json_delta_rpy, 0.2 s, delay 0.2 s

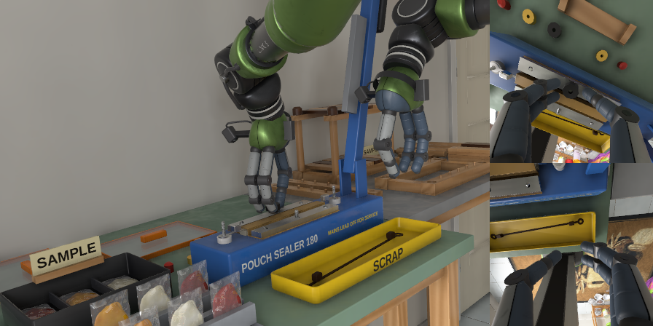R 328 -130 132, 0 0 -100, 0 -100 0, 28, tips 0 -23 145, 12 22 146, -12 22 146. L 490 3 84, -4 9 -100, 34 -94 -9, 33, tips 0 26 146, 12 -24 146, -12 -25 146. Base. Camera -113 570 292, 75 -64 -17, -66 -75 -9

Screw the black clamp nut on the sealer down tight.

{"right": {"grip": 0.23}, "left": {"grip": 0.19, "thumb": {"thumb_x": 0.0, "thumb_y": -7.0, "thumb_z": 0.0}, "index": {"index_x": 0.0, "index_y": 3.5, "index_z": -0.1}, "middle": {"middle_x": 0.0, "middle_y": 4.5, "middle_z": 0.1}}}
